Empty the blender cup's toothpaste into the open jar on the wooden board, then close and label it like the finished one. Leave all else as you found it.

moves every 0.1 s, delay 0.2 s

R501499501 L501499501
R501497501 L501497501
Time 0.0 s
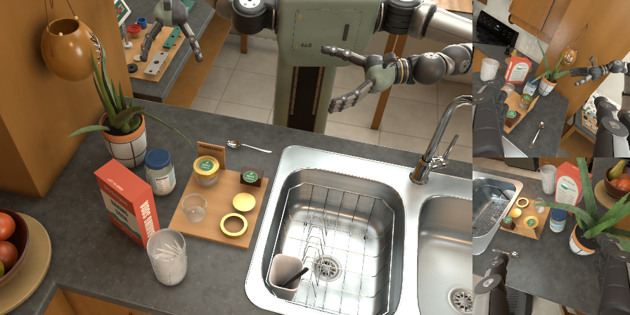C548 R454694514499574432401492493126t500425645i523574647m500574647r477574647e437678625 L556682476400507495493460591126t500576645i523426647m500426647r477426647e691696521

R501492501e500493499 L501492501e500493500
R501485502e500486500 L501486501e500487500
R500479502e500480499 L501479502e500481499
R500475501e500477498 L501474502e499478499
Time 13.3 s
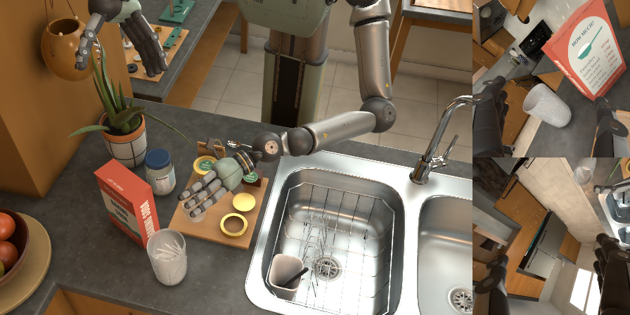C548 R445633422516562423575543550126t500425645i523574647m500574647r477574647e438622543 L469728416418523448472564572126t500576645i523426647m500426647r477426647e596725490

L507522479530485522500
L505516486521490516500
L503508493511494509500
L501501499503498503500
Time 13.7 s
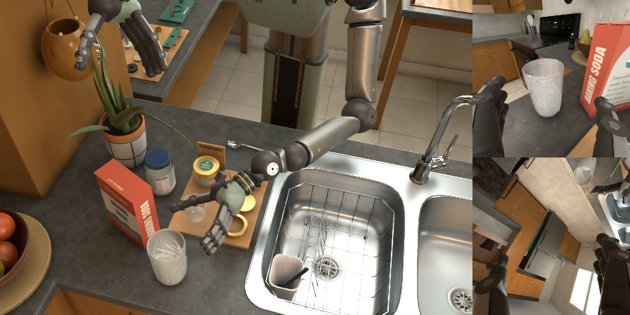C548 R445633422516562423575543550126t500425645i523574647m500574647r477574647e438622543 L472739405424524440440508579126t500576645i523426647m500426647r477426647e587733498

hold
hold
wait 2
L500497502
hold
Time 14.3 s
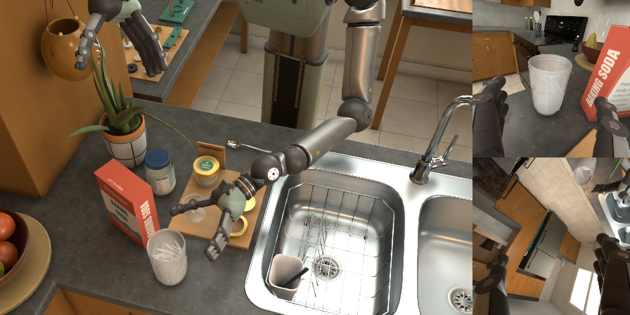C548 R445633422516562423575543550126t500425645i523574647m500574647r477574647e438622543 L473741404425524439437500578126t500576645i523426647m500426647r477426647e584734500

hold
hold
L498500498t500497500i500503500m500503500r500503500
L494503493t500493500i500507500m500507500r500507500
L490506488t500490500i500509500m500509500r500509500
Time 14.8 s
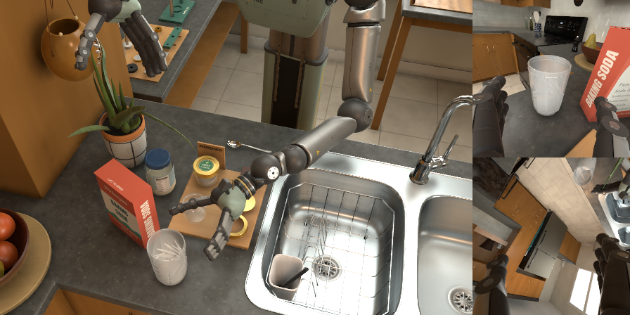C548 R445633422516562423575543550126t500425645i523574647m500574647r477574647e438622543 L473740404425524439437500578126t500576645i523426647m500426647r477426647e584734500

L488509485t500489500i500510500m500510500r500510500
L487507484t500490500i500510500m500510500r500510500
L486507485t500492500i500511500m500511500r500511500
L488505488t500494500i500511500m500511500r500511500
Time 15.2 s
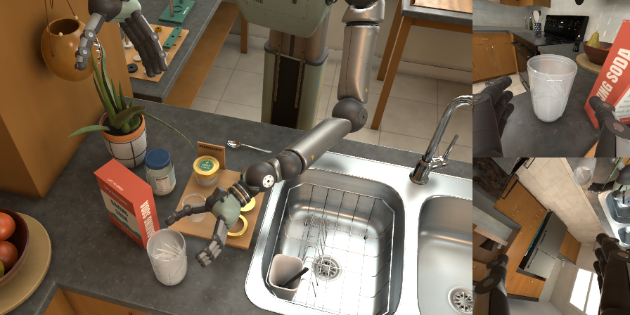C548 R445633422516562423575543550126t500425645i523574647m500574647r477574647e438622543 L469743399425524439437500578112t500566645i523436647m500436647r477436647e579732497

L489503491t500495500i500511500m500511500r500511500
L491502493t500494500i500511500m500511500r500511500
L493501496t500493499i500511500m500511500r500511500
Lt500492499i500511500m500511500r500511500
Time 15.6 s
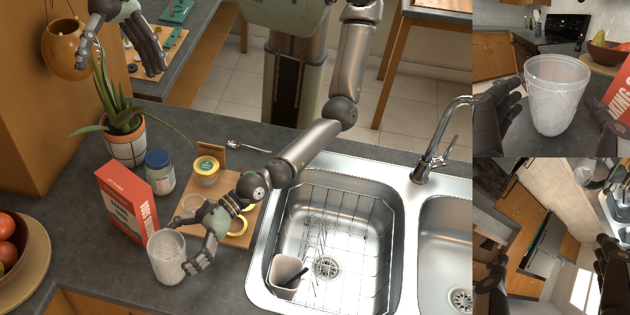C548 R445633422516562423575543550126t500425645i523574647m500574647r477574647e438622543 L463746393425524439437500578091t500558646i523449647m500449647r477449647e571727494

Lt500491500i500510500m500510500r500510500
Lt500501500i500500499m500500499r500500499
L501499501t500491500i500502499m500502499r500502499
Lt500481500i500506499m500506499r500506499
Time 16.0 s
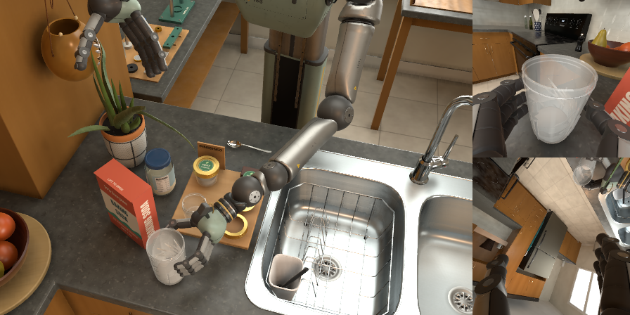C548 R445633422516562423575543550126t500425645i523574647m500574647r477574647e438622543 L461746392425524439437500578077t500554645i523459647m500459647r477459647e568726493

Lt500475498i500511499m500510499r500510499
Lt500477499m500511499r500511499
Lt500475498i500515499m500515499r500515499
hold
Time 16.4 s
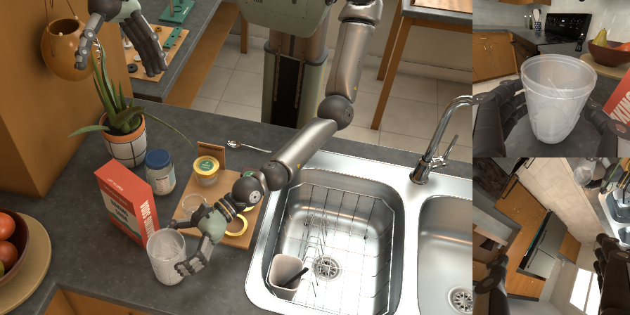C548 R445633422516562423575543550126t500425645i523574647m500574647r477574647e438622543 L461747392425524439437500578075t500551645i523458646m500458646r477459646e568726493

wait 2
L501494501
L501488502499500499500e503496495
L502481505494503497500
L504479508488508494500
L505485510484512492500
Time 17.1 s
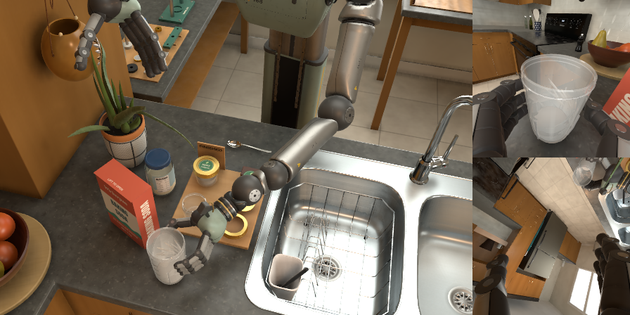C548 R445633422516562423576543550126t500425645i523574647m500574647r477574647e438622543 L461745392425525439437501578075t500552645i523459647m500459647r477460647e569725492

L506491510482514492500
L507495510481515492500
L507495509480516493500
L506495509480515495500
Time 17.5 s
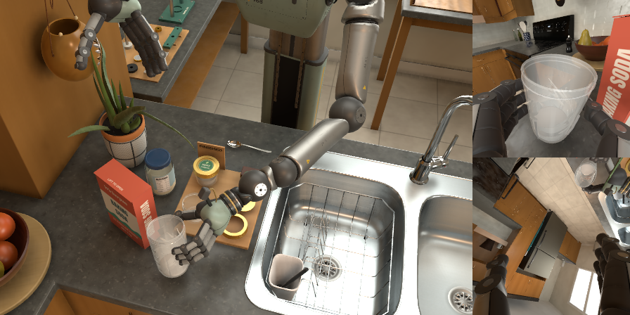C548 R445633422516562423575543550126t500425645i523574647m500574647r477574647e438622543 L463739395418520446451524584075t500552645i523459647m500459647r477460647e576724489

L506495509480515496500
L506495509479515496500
L506494508478514497500
L505496510479514498500
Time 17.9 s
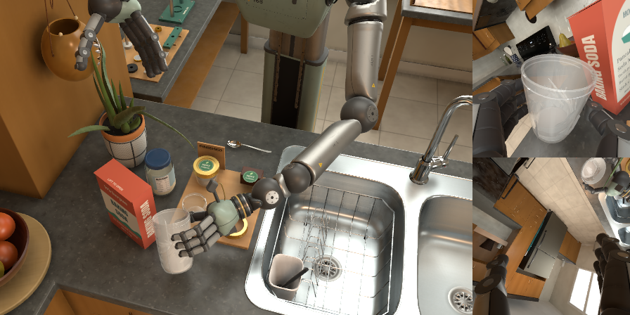C548 R445633422516562423575543550126t500425645i523574647m500574647r477574647e438622543 L465737399409514460473552581075t500552645i523459647m500459647r477460647e583720485

L505494511479514499500
L505493512478513500500
L504493513478512501500
L503492514478512502500
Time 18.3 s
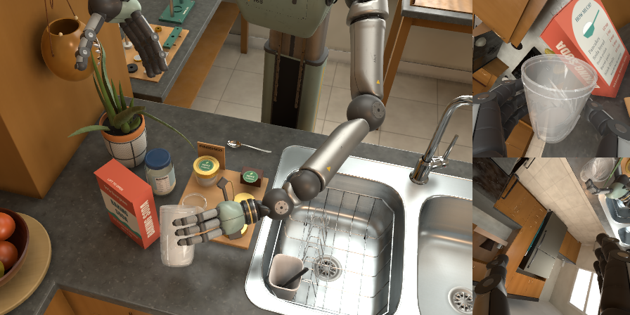C548 R445633422516562423575543550126t500425645i523574647m500574647r477574647e438622543 L467735403403506477490577563075t500552645i523459647m500459647r477460647e585714480

L502491516478512503500
L501490518478512504500
L500488521479512505500
L499488522485511505500
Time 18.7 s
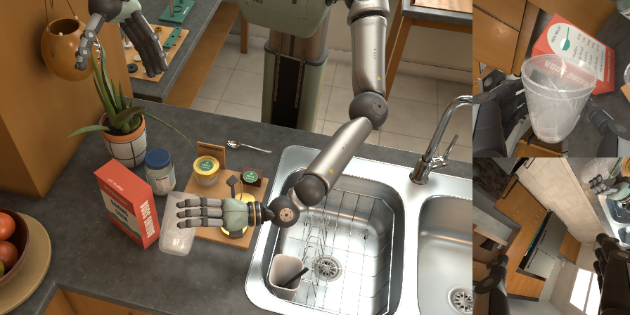C548 R445633422516562423575543550126t500425645i523574647m500574647r477574647e438622543 L469732409400498494496593535075t500552645i523459647m500459647r477460647e585709477

L499489520491510505500
L499492514496506503500
hold
hold
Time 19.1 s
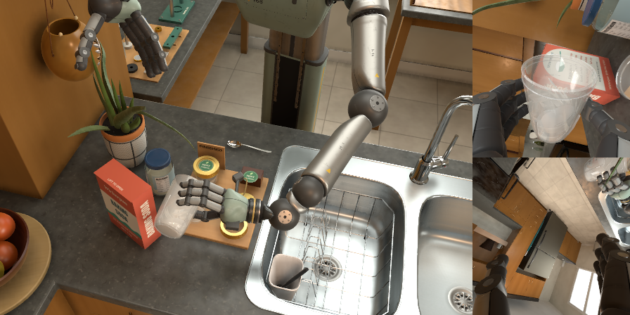C548 R445633422516562423575543550126t500425645i523574647m500574647r477574647e438622543 L469729416401492510493599515075t500552645i523459647m500459647r477460647e583706476

hold
hold
hold
L499498503
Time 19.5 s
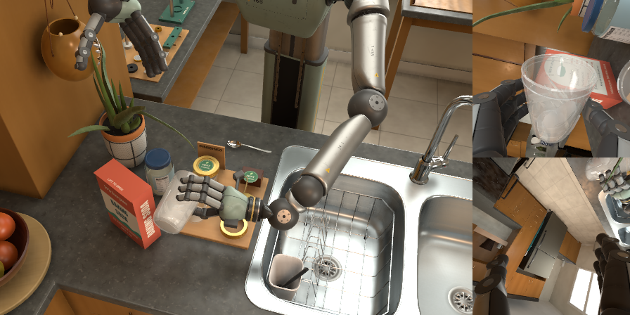C548 R445633422516562423575543550126t500425645i523574647m500574647r477574647e438622543 L468727418401491513492599513075t500552645i523459647m500459647r477460647e583706476

hold
hold
hold
hold
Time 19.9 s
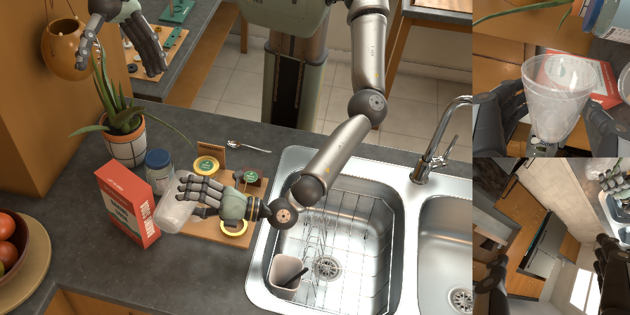C548 R445633422516562423575543550126t500425645i523574647m500574647r477574647e438622543 L468727419401491513492599513075t500552645i523459647m500459647r477460647e583706476

hold
hold
hold
hold
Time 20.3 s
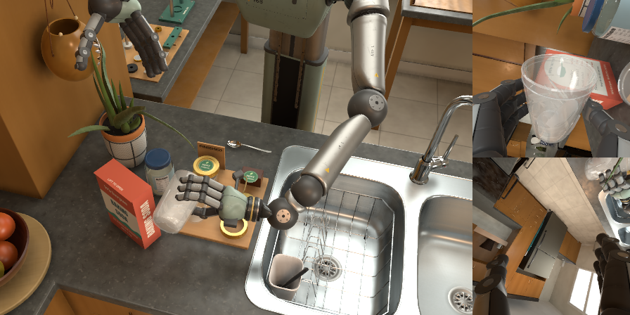C548 R445633422516562423575543550126t500425645i523574647m500574647r477574647e438622543 L468727419401491513492599513075t500552645i523459647m500459647r477460647e583706476

hold
hold
L500498503495500502500
L501498505490500504500
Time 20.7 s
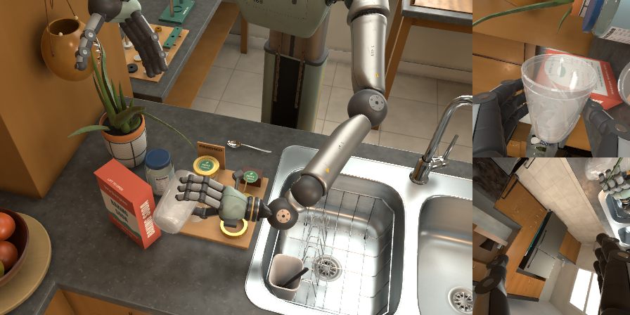C548 R445633422516562423575543550126t500425645i523574647m500574647r477574647e438622543 L468727419401491513492599513075t500552645i523459647m500459647r477460647e583706476

L501499507485500506500
L502499508482500507500
L503499510481500508500
L503498510481500508500
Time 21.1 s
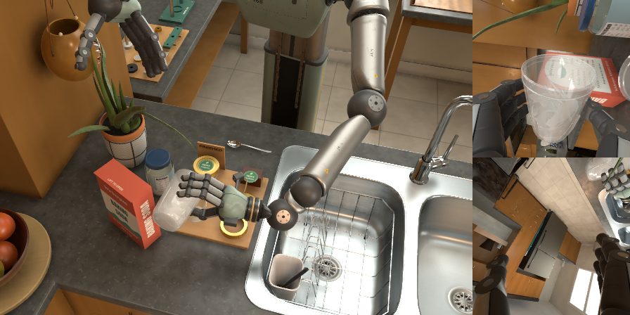C548 R445633422516562423575543550126t500425645i523574647m500574647r477574647e438622543 L468727420402487514487599500075t500552645i523459647m500459647r477460647e583707476

L503498509484500506500
L502498507488500505500
L502498506491500504500
L502498507491501504500
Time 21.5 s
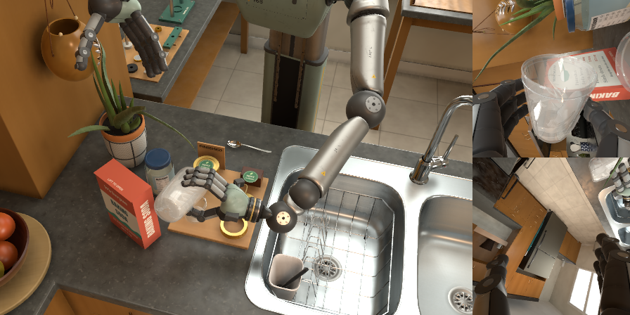C548 R445633422516562423575543550126t500425645i523574647m500574647r477574647e438622543 L469727423404481519476594474075t500552645i523459647m500459647r477460647e583708477

L502498506492500503500
L501498505494500502500
L502498504495500502500
L502498504495500502500
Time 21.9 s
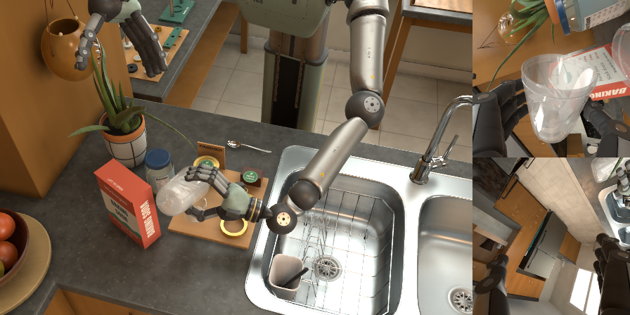C548 R445633422516562423575543550126t500425645i523574647m500574647r477574647e438622543 L470727425405478522471588462075t500552645i523459647m500459647r477460647e582708477

L501498505496500502500
L501498505496500502500
L501498505495500502500
L501498505495500502500
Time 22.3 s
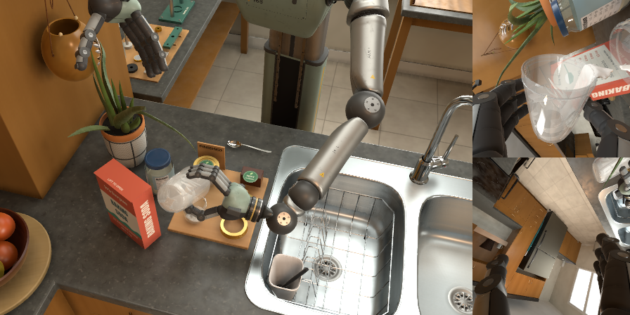C548 R445633422516562423575543550126t500425645i523574647m500574647r477574647e438622543 L471727426405477523469584456075t500552645i523459647m500459647r477460647e582709477

L502498504495500502500
L502498504495500502500
L501497504495500502500
L501497505495500502500
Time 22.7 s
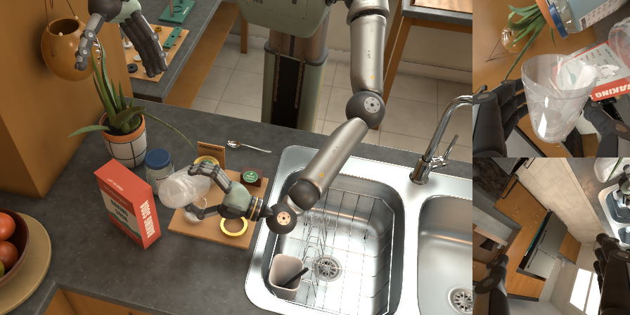C548 R445633422516562423575543550126t500425645i523574647m500574647r477574647e438622543 L471727427406476525466580450075t500552645i523459647m500459647r477460647e582709477

L502497506494500502500
L503498507493500502500
L502498507493500503500
L502498507492500503500
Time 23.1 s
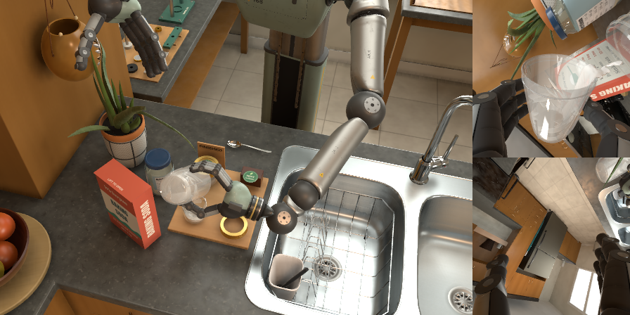C548 R445633422516562423575543550126t500425645i523574647m500574647r477574647e438622543 L472726429407475527464575444075t500552645i523459647m500459647r477460647e583709477

L502497507492500504500
L502497506491500504500
L502498507491500503500
L503497507491500503500
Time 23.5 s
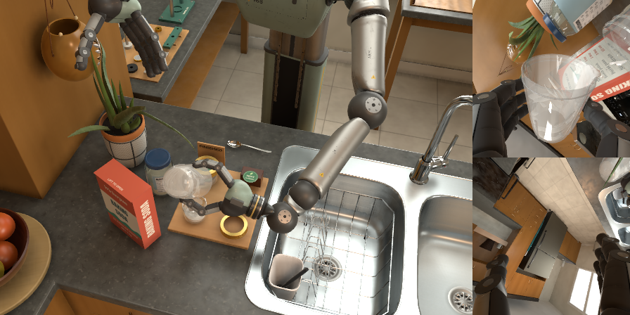C548 R445633422516562423575543550126t500425645i523574647m500574647r477574647e438622543 L473726431408474529461566436075t500552645i523459647m500459647r477460647e584709477

L503498507492500503500
L503498507492500504500
L502498507491500504500
L502498507491500503500
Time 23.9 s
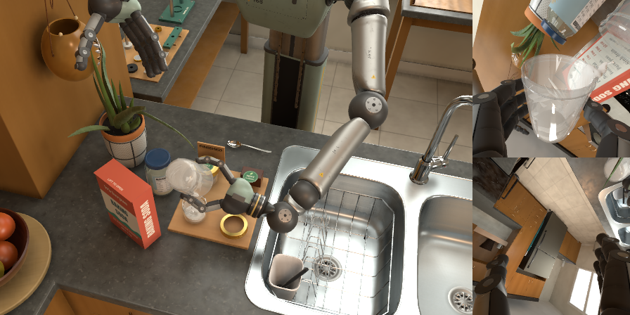C548 R445633422516562423575543550126t500425645i523574647m500574647r477574647e438622543 L474726433409473533458555428075t500552645i523459647m500459647r477460647e584709477

L502498506491500503500
L502498506491500504500
L502499507492501504500
L502499507492501503500
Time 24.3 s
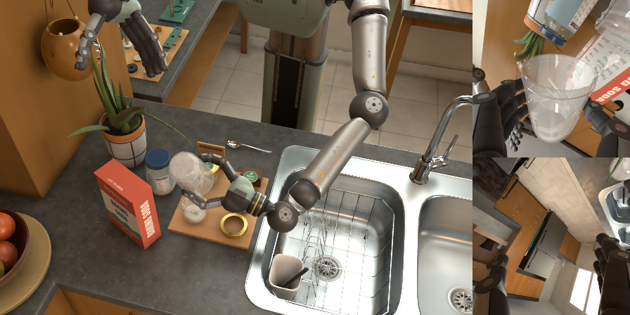C548 R445633422516562423575543550126t500425645i523574647m500574647r477574647e438622543 L474725435411473536455543422075t500552645i523459647m500459647r477460647e585709477

L502499506491500503500
L502498506491500504500
L502498506491500504500
L502498507491500503500
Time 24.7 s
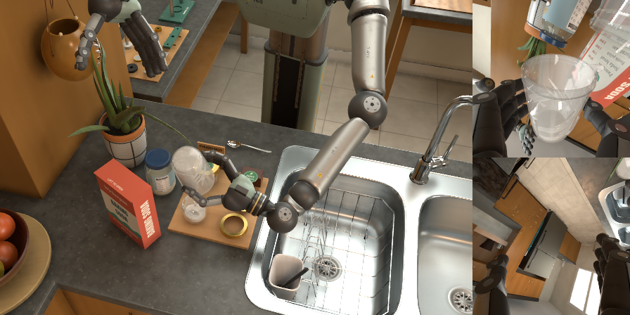C548 R445633422516562423575543550126t500425645i523574647m500574647r477574647e438622543 L475726438412473540453531417075t500552645i523459647m500459647r477460647e584708477

L502497507491500503500
L502497506492500503500
L502498505493500503500
L502499504494500503500
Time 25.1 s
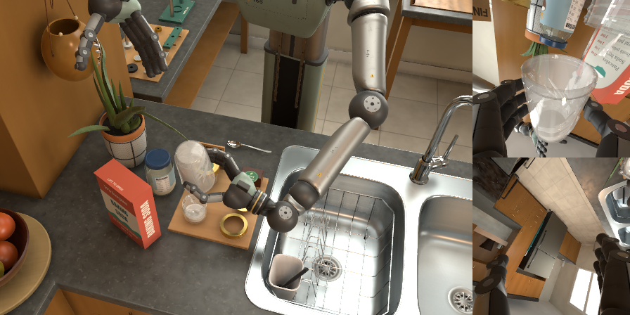C548 R445633422516562423575543550126t500425645i523574647m500574647r477574647e438622543 L476725440414474544452517414075t500552645i523459647m500459647r477460647e584708476

L501499504494500503500
L501499505495500502500
L501498504497500501500
L501498503498500500500
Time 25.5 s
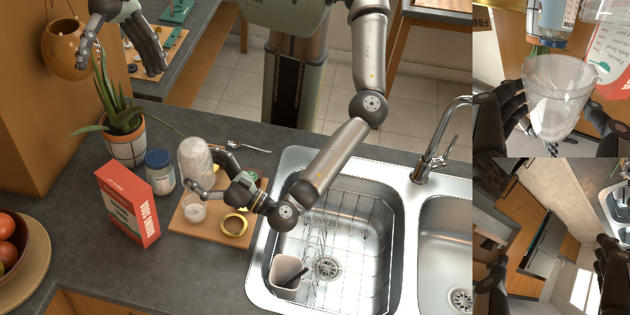C548 R445633422516562423575543550126t500425645i523574647m500574647r477574647e438622543 L477725441415475546451506413075t500552645i523459647m500459647r477460647e584707476

hold
L500498502499500501500
L500498502499500501500
L500499502
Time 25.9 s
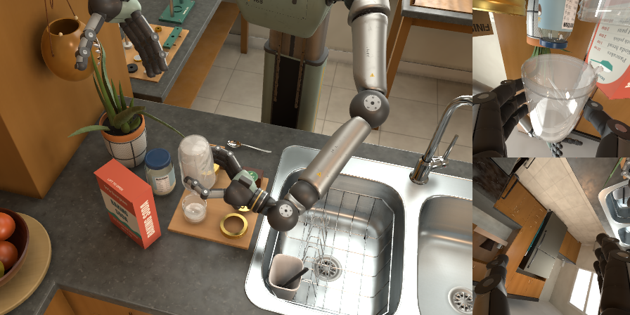C548 R445633422516562423575543550126t500425645i523574647m500574647r477574647e438622543 L477725442415476547451503413075t500552645i523459647m500459647r477460647e584707476

L501499502499500500500
hold
L500498502499500501500
L500498502498500501500
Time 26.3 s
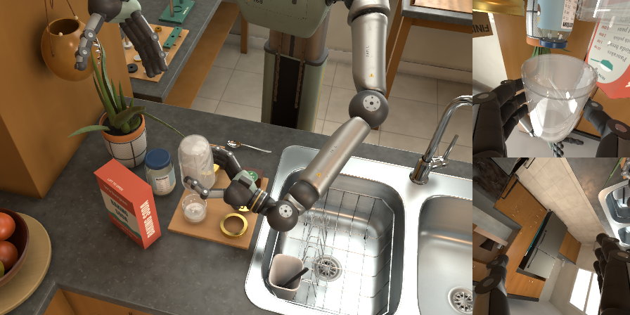C548 R445633422516562423575543550126t500425645i523574647m500574647r477574647e438622543 L477725442415476547451502413075t500552645i523459647m500459647r477460647e584707476

hold
hold
L501499503499500500500
hold
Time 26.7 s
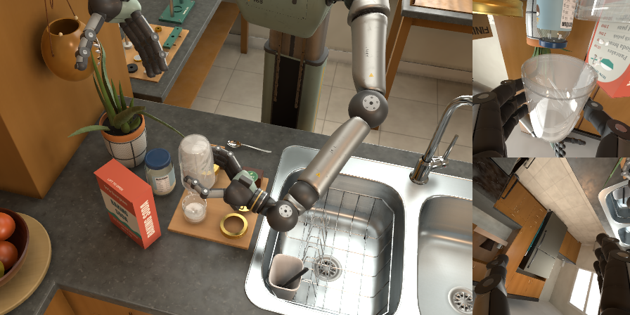C548 R445633422516562423575543550126t500425645i523574647m500574647r477574647e438622543 L477725442416476548451499413075t500552645i523459647m500459647r477460647e584707476

hold
L500498502499500501500
hold
L500499503499500500500
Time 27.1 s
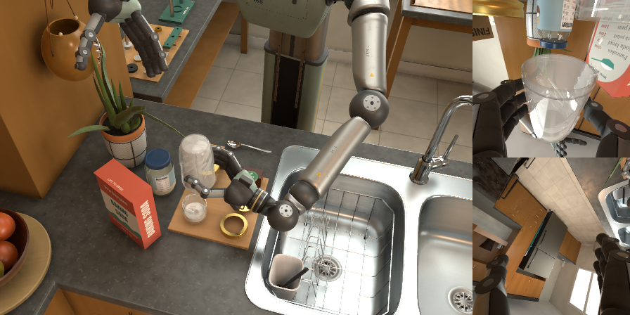C548 R445633422516562423575543550126t500425645i523574647m500574647r477574647e438622543 L477725442416476548451499413075t500552645i523459647m500459647r477460647e584707476

L501499503499500500500
L501498502
L500498502499500501500
L500498502498500501500
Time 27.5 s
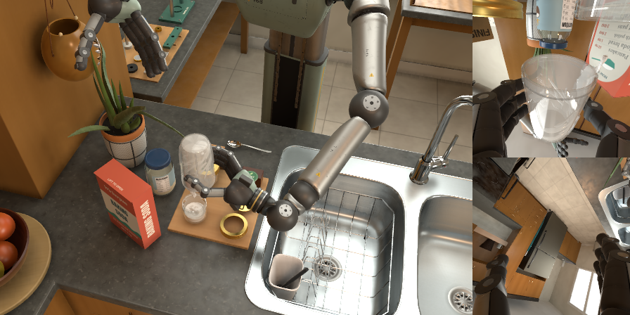C548 R445633422516562423575543550126t500425645i523574647m500574647r477574647e438622543 L477725442416476548451497413075t500552645i523459647m500459647r477460647e584707476

hold
hold
Le492502502
hold
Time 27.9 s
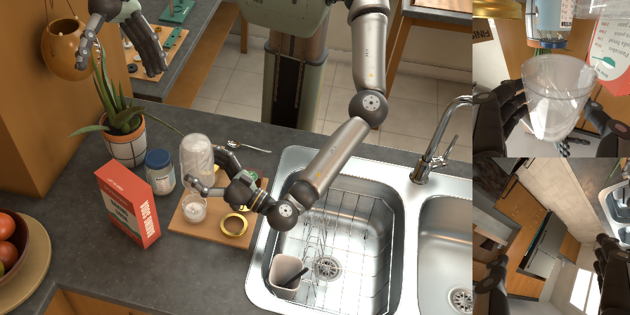C548 R445633422516562423575543550126t500425645i523574647m500574647r477574647e438622543 L477725442416476549451495413075t500552645i523459647m500459647r477460647e584707476

hold
hold
hold
hold
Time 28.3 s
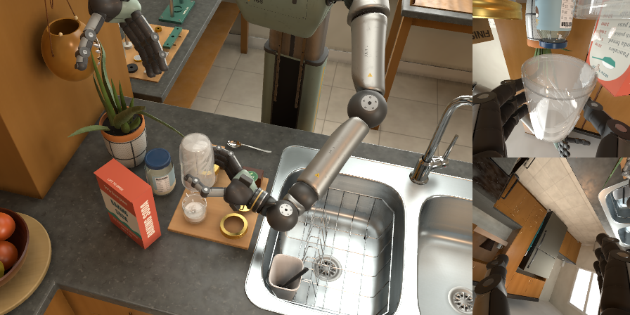C548 R445633422516562423575543550126t500425645i523574647m500574647r477574647e438622543 L477725442416476549451495413075t500552645i523459647m500459647r477460647e583707476

hold
hold
hold
hold
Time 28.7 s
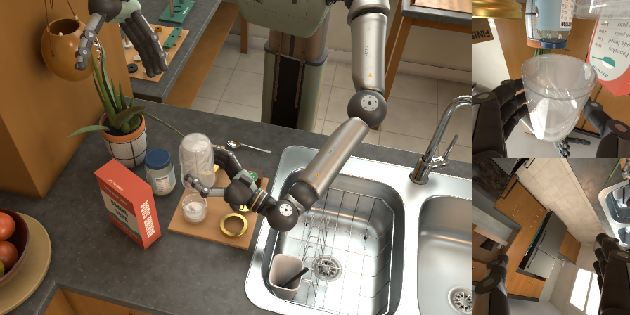C548 R445633422516562423575543550126t500425645i523574647m500574647r477574647e438622543 L477725442416476549451495413075t500552645i523459647m500459647r477460647e583707476

hold
hold
hold
hold
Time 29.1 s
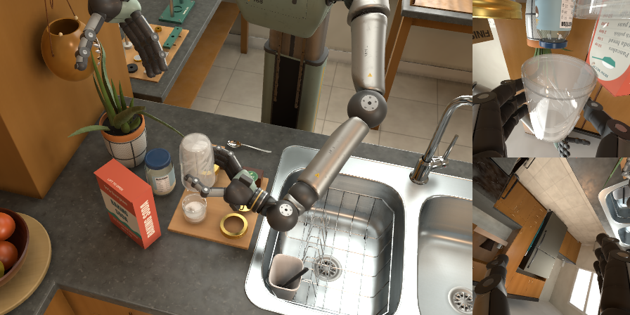C548 R445633422516562423575543550126t500425645i523574647m500574647r477574647e438622543 L477725442416476549451495413075t500552645i523459647m500459647r477460647e583707476

hold
hold
hold
hold
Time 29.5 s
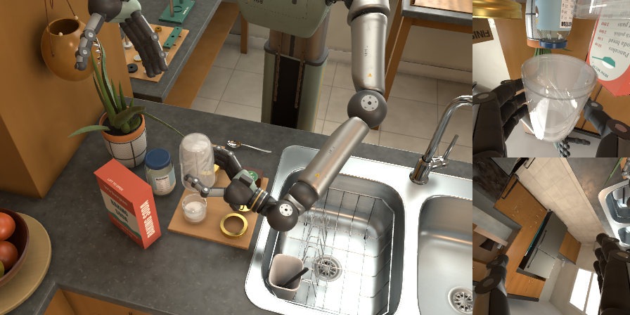C548 R445633422516562423575543550126t500425645i523574647m500574647r477574647e438622543 L477725442416476549451495413075t500552645i523459647m500459647r477460647e583707476

hold
hold
hold
hold
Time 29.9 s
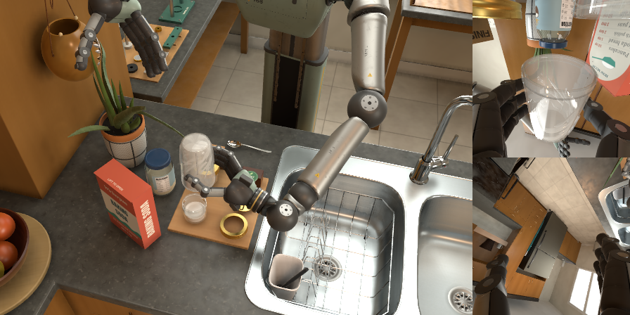C548 R445633422516562423575543550126t500425645i523574647m500574647r477574647e438622543 L477725442416476549451495413075t500552645i523459647m500459647r477460647e583707476

hold
hold
hold
hold
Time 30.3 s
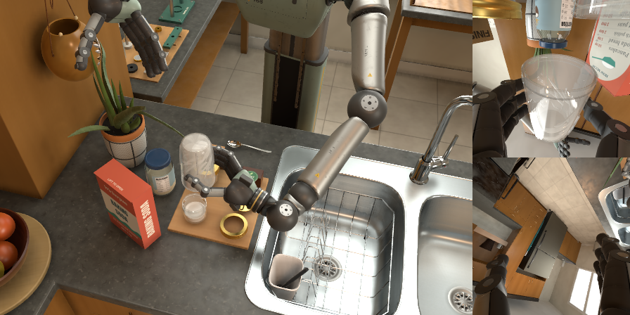C548 R445633422516562423575543550126t500425645i523574647m500574647r477574647e438622543 L477725442416476549451495413075t500552645i523459647m500459647r477460647e583707476

hold
hold
hold
hold
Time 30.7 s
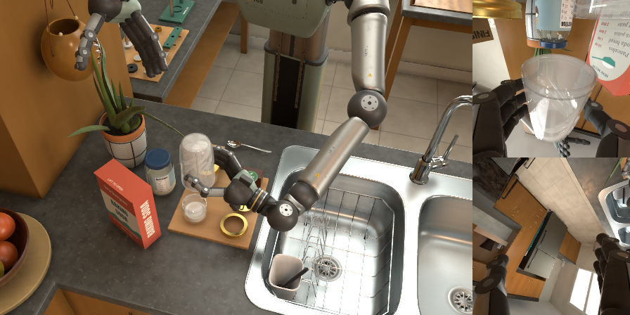C548 R445633422516562423575543550126t500425645i523574647m500574647r477574647e438622543 L477725442416476549451495413075t500552645i523459647m500459647r477460647e583707476

hold
hold
L499499499507500497500
L497499495515500494500
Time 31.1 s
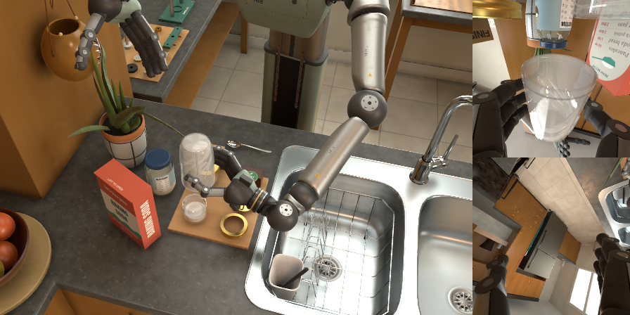C548 R445633422516562423575543550126t500425645i523574647m500574647r477574647e438622543 L477725442416476549451495413075t500552645i523459647m500459647r477460647e583707476

L496500490524500490500
L494500486531500487500
L493500484534499486500
L492499482535499486500
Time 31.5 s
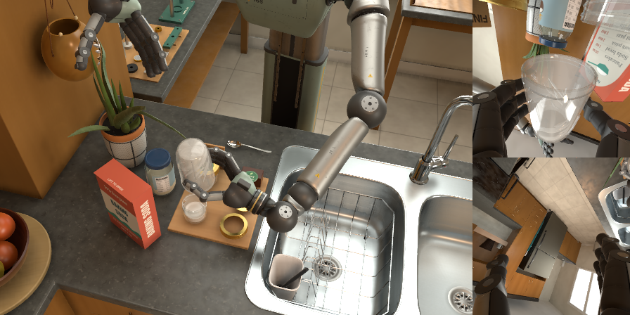C548 R445633422516562423575543550126t500425645i523574647m500574647r477574647e438622543 L476725439414474543451518414075t500552645i523459647m500459647r477460647e583708477

L493501481535500486500
L492502481535500486500
L492502482534499486500
L493500484534499486500
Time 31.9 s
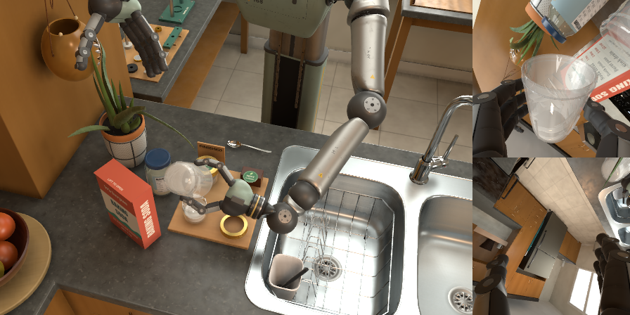C548 R445633422516562423575543550126t500425645i523574647m500574647r477574647e438622543 L473726431408474530461567437075t500552645i523459647m500459647r477460647e583709477

L494499486534500486500
L494499486535500487500
L495500486535499488500
L496502485535497488500
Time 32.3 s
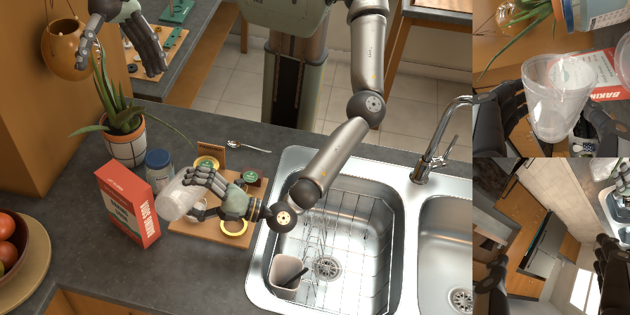C548 R445633422516562423575543550126t500425645i523574647m500574647r477574647e438622543 L469727422403482518479596480075t500552645i523459647m500459647r477460647e582708477

L497505483535494490500
L498508482534490492500
L499510482534486494500
L499510481533484495500e501513507
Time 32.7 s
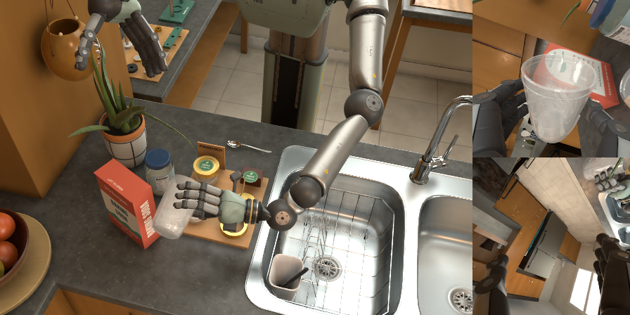C548 R445633422516562423575543550126t500425645i523574647m500574647r477574647e438622543 L467729415401493507495595531075t500552645i523459647m500459647r477460647e580706476

L500511481533484497500e498512507
L500510480533483499500
L498510482533482501500
L497508483532481503500
